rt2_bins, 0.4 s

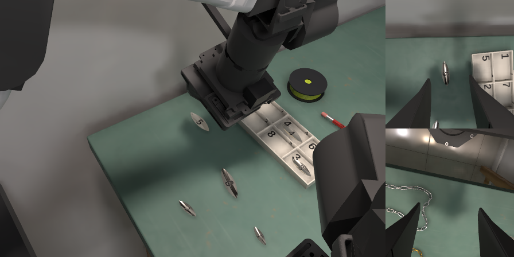R 268 -7 983, 0 2 -100, -5 100 2, 75. L 486 345 911, 4 29 -96, 100 0 4, 50. Camera 214 20 1338, 38 48 -79, 81 -59 2

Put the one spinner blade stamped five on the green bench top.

0 128 128 128 128 128 128 0 122 129 132 129 134 128 86
